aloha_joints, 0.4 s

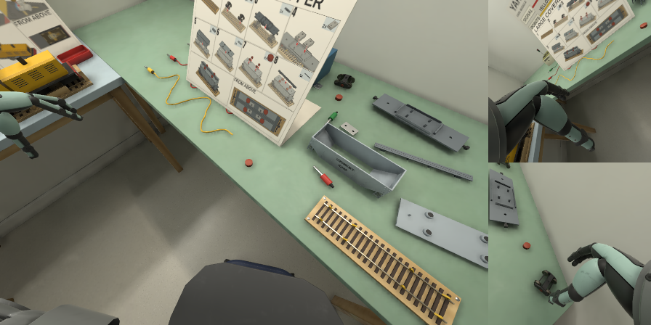R joints 19 75 36 84 104 -105 26, 492 -604 914, 0 0 -100, 100 -8 0, 66, tips 13 0 104, 18 79 105, 3 79 105. L joints -13 72 64 127 127 -106 41, 374 434 944, 0 0 -100, -97 25 0, 81, tips 13 10 103, 18 -89 104, 3 -90 105. Torso joints 118. Base. Camera 226 16 1200, 47 14 -87, 18 -98 -6
[-0.226, 1.252, 1.109, 2.219, 2.213, -1.853, 0.708, 1.00, 0.013, 0.010, 0.103, 0.018, -0.089, 0.104, 0.003, -0.090, 0.105, 0.339, 1.301, 0.632, 1.472, 1.816, -1.832, 0.459, 0.82, 0.013, 0.000, 0.104, 0.018, 0.079, 0.105, 0.003, 0.079, 0.105, 0.118, 0.000, 0.000, 0.000]

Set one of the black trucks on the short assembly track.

[-0.225, 1.251, 1.104, 2.219, 2.209, -1.850, 0.707, 1.00, 0.013, 0.010, 0.103, 0.018, -0.089, 0.104, 0.003, -0.089, 0.105, 0.344, 1.284, 0.619, 1.465, 1.794, -1.815, 0.441, 0.82, 0.013, 0.000, 0.105, 0.018, 0.078, 0.105, 0.003, 0.078, 0.105, 0.118, 0.000, 0.000, 0.000]
